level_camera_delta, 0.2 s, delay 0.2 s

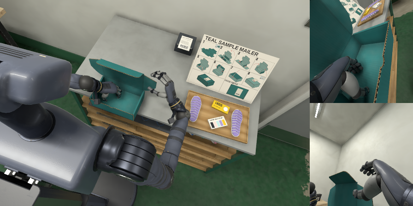R 62 797 526, -86 10 50, 15 -89 42, 60, tips 15 9 124, 21 85 125, 4 85 125, -12 85 122, -27 87 109. L -146 1019 550, 1 100 0, -91 1 -41, 54, tips 14 -10 123, 20 -80 125, 4 -78 125, -13 -81 122, -27 -82 109. Base. Camera 1856, 8 88 46, 100 -10 0

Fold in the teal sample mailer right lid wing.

R546536481504470463499t500500500i500500500m500501500r500500500l500500500 L496515500500500501485t501493500i500501500m500499500r500500500 B500500500
